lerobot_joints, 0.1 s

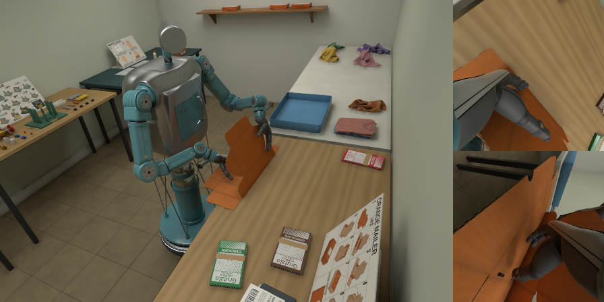R joints 14 25 -65 111 -34 -52 -9, 398 -47 782, 78 -29 -56, 30 95 -8, 66, tips 15 7 124, 21 88 125, 4 87 125. L joints 21 27 -19 111 49 -81 120, 479 122 890, 21 -91 -35, -27 -40 88, 96, tips 15 12 123, 21 -105 124, 4 -108 125. Torso joints 317. Base. Camera 978 -1041 1686, -44 71 -55, 87 48 -9
{"right_j1.pos": 13.7, "right_j2.pos": 25.0, "right_j3.pos": -65.5, "right_j4.pos": 110.9, "right_j5.pos": -34.0, "right_j6.pos": -51.8, "right_j7.pos": -8.9, "right_grip.pos": 69, "right_thumb_x.pos": 15.5, "right_thumb_y.pos": 6.9, "right_thumb_z.pos": 124.4, "right_index_x.pos": 21.0, "right_index_y.pos": 88.3, "right_index_z.pos": 125.1, "right_middle_x.pos": 4.2, "right_middle_y.pos": 87.3, "right_middle_z.pos": 125.2, "left_j1.pos": 20.9, "left_j2.pos": 26.9, "left_j3.pos": -19.2, "left_j4.pos": 111.1, "left_j5.pos": 48.5, "left_j6.pos": -80.7, "left_j7.pos": 120.4, "left_grip.pos": 100, "left_thumb_x.pos": 15.1, "left_thumb_y.pos": 12.3, "left_thumb_z.pos": 123.0, "left_index_x.pos": 21.5, "left_index_y.pos": -105.0, "left_index_z.pos": 124.5, "left_middle_x.pos": 3.5, "left_middle_y.pos": -107.8, "left_middle_z.pos": 125.0, "t1.pos": 317.4, "forward.pos": 0.0, "left.pos": 0.0, "turn_left.pos": 0.0}

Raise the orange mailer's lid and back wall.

{"right_j1.pos": 15.5, "right_j2.pos": 25.5, "right_j3.pos": -65.8, "right_j4.pos": 112.0, "right_j5.pos": -27.9, "right_j6.pos": -54.5, "right_j7.pos": -12.0, "right_grip.pos": 68, "right_thumb_x.pos": 15.6, "right_thumb_y.pos": 6.8, "right_thumb_z.pos": 124.4, "right_index_x.pos": 28.0, "right_index_y.pos": 87.3, "right_index_z.pos": 126.1, "right_middle_x.pos": 4.2, "right_middle_y.pos": 87.2, "right_middle_z.pos": 125.3, "left_j1.pos": 24.0, "left_j2.pos": 28.2, "left_j3.pos": -13.4, "left_j4.pos": 99.5, "left_j5.pos": 59.2, "left_j6.pos": -79.6, "left_j7.pos": 113.8, "left_grip.pos": 100, "left_thumb_x.pos": 15.1, "left_thumb_y.pos": 12.0, "left_thumb_z.pos": 123.1, "left_index_x.pos": 21.2, "left_index_y.pos": -105.7, "left_index_z.pos": 124.2, "left_middle_x.pos": 2.8, "left_middle_y.pos": -109.3, "left_middle_z.pos": 124.6, "t1.pos": 316.9, "forward.pos": -0.2, "left.pos": 0.0, "turn_left.pos": 0.0}
